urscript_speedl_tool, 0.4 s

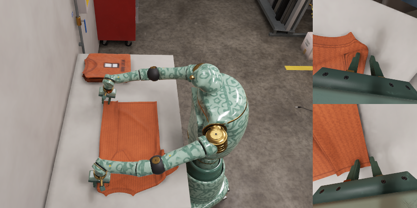R -271 1539 1378, -18 98 -1, -98 -18 -3, 30. L -243 1542 761, -16 99 0, -99 -16 -4, 30. Base. Camera 1563, 4 75 67, 100 -5 0

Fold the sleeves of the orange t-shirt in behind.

speedl(in_tool([0.000, 0.005, -0.017, 0.00, 0.00, 0.00]), a=5) # right
rq_move(185) # right
speedl(in_tool([0.000, 0.004, -0.015, 0.00, 0.00, 0.00]), a=5) # left
rq_move(186) # left
set_base([0.000, 0.000, 0.000])
